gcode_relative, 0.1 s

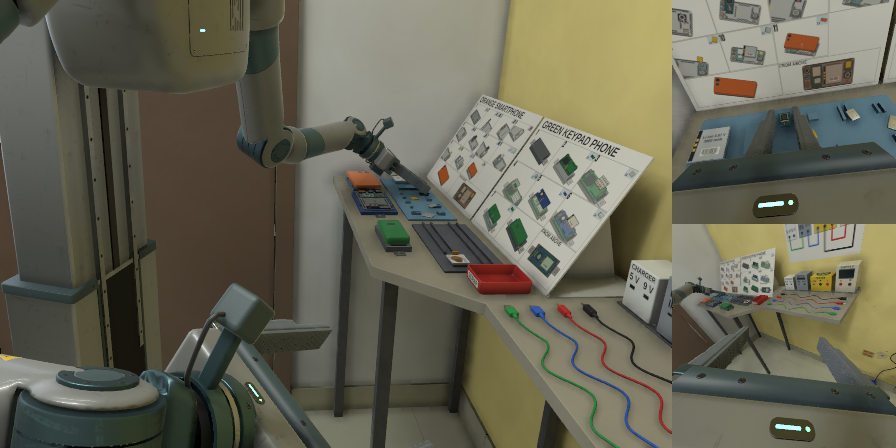R 408 -354 165, 41 85 -34, 77 -52 -36, 128. L 346 844 31, 78 29 -56, 35 -94 0, 31. Base. Camera 478 -790 470, -21 92 -33, 97 24 4

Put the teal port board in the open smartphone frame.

T2 G91 G1 X-0.3 Y0.1 Z0.1 A0.0 B0.0 C0.2 S22.4
